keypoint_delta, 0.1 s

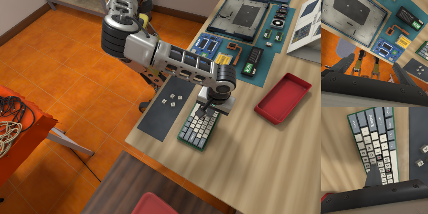R 130 560 261, 0 100 0, -86 0 51, 0. L 220 334 746, 0 100 0, -23 0 -97, 110. Base. Camera 1424, -10 88 47, 99 11 0

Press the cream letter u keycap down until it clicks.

R500503500504500498496500502 B500500500
